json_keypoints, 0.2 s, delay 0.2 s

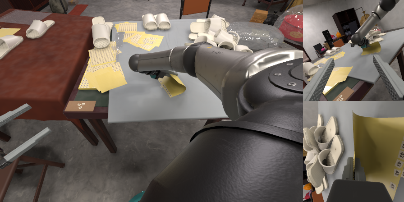R 401 -494 49, -24 -79 -56, 17 54 -83, 2. L 412 57 205, 14 -99 0, -95 -13 -29, 80. Camera 67 -49 531, 47 -40 -79, -66 -76 0
{"right": {"points": [430.5, -398.6, 116.3, 399.6, -499.3, 57.8, 403.3, -487.7, 39.9]}, "left": {"points": [395.7, 176.1, 204.2, 364.9, 50.6, 190.4, 459.8, 64.0, 218.9]}}

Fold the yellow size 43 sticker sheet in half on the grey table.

{"right": {"points": [431.8, -386.1, 93.4, 401.5, -491.8, 44.1, 404.3, -482.3, 26.3]}, "left": {"points": [395.9, 176.3, 204.0, 365.1, 50.8, 190.2, 460.0, 64.2, 218.7]}}
